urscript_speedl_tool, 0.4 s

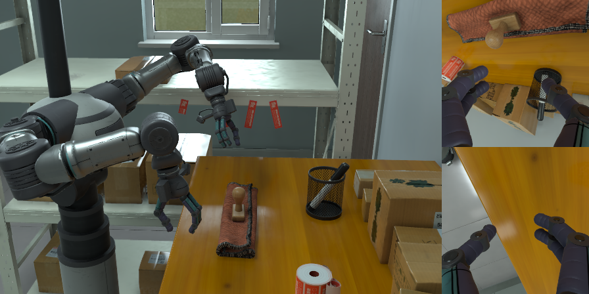R -71 436 728, 17 98 -5, 95 -18 -27, 33, tips 0 -22 96, 8 21 97, -8 22 97. L 25 421 1094, 31 83 -47, 48 29 83, 46, tips 0 29 96, 8 -28 97, -8 -28 97. Camera 589, 0 37 93, 100 0 0

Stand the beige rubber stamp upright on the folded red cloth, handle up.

speedl(in_tool([0.000, 0.000, 0.000, 0.00, 0.00, 0.00]), a=5) # right
rq_move(155) # right
set_thumb([0.000, 0.000, 0.000]) # right
set_index([0.000, 0.000, 0.000]) # right
set_middle([0.000, 0.000, 0.000]) # right
speedl(in_tool([0.000, 0.002, -0.002, 0.00, 0.00, 0.00]), a=5) # left
rq_move(112) # left
set_thumb([0.000, 0.000, 0.000]) # left
set_index([0.000, 0.000, 0.000]) # left
set_middle([0.000, 0.000, 0.000]) # left
